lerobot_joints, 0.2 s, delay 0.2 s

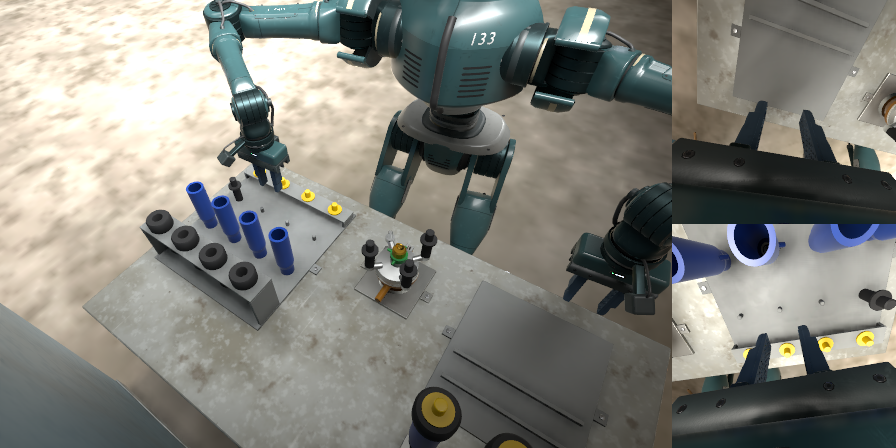R joints 93 70 -101 120 -93 82 -127, 376 -299 891, -1 1 -100, -6 -100 0, 34. L joints 101 74 -100 108 -87 89 -147, 416 367 949, 1 0 -100, -4 -100 0, 40. Torso joints 364. Base. Camera 868 186 1537, -54 -34 -77, -48 88 -5
{"right_j1.pos": 92.8, "right_j2.pos": 70.5, "right_j3.pos": -101.2, "right_j4.pos": 120.2, "right_j5.pos": -92.7, "right_j6.pos": 82.4, "right_j7.pos": -127.0, "right_grip.pos": 31, "left_j1.pos": 101.2, "left_j2.pos": 73.5, "left_j3.pos": -99.7, "left_j4.pos": 108.4, "left_j5.pos": -87.0, "left_j6.pos": 89.4, "left_j7.pos": -147.4, "left_grip.pos": 36, "t1.pos": 363.8, "forward.pos": 0.0, "left.pos": 0.0, "turn_left.pos": 0.0}

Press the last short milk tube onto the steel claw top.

{"right_j1.pos": 89.9, "right_j2.pos": 84.6, "right_j3.pos": -101.2, "right_j4.pos": 116.2, "right_j5.pos": -94.8, "right_j6.pos": 80.7, "right_j7.pos": -143.9, "right_grip.pos": 34, "left_j1.pos": 101.2, "left_j2.pos": 73.5, "left_j3.pos": -99.7, "left_j4.pos": 108.4, "left_j5.pos": -87.1, "left_j6.pos": 89.4, "left_j7.pos": -147.4, "left_grip.pos": 36, "t1.pos": 364.3, "forward.pos": -0.1, "left.pos": 0.0, "turn_left.pos": 0.0}
